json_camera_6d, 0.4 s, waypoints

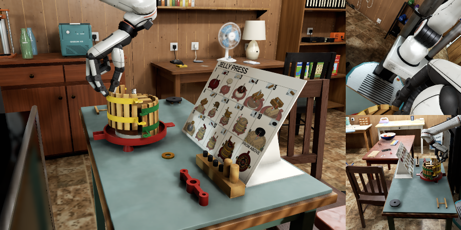R -213 -83 938, 0 95 30, -94 11 -33, 1, tips 22 54 176, 35 76 178, 10 77 177, -15 61 79, -31 59 72. Base. Camera 414, 0 -95 -31
{"arm": {"position": [-0.213, -0.083, 0.938], "rotation": [0.344, 0.282, -0.896, -0.939, 0.107, -0.327], "gripper": 0.001, "thumb": [0.022, 0.054, 0.176], "index": [0.035, 0.076, 0.178], "middle": [0.010, 0.077, 0.177], "ring": [-0.015, 0.061, 0.079], "little": [-0.031, 0.059, 0.072]}, "base": [0.000, 0.000, 0.000]}

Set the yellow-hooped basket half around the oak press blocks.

{"arm": {"position": [-0.211, -0.075, 0.941], "rotation": [0.330, 0.287, -0.899, -0.944, 0.110, -0.311], "gripper": 0.001, "thumb": [0.028, 0.091, 0.160], "index": [0.030, 0.058, 0.170], "middle": [0.008, 0.061, 0.168], "ring": [-0.015, 0.061, 0.079], "little": [-0.030, 0.059, 0.072]}, "base": [0.000, 0.000, 0.000]}
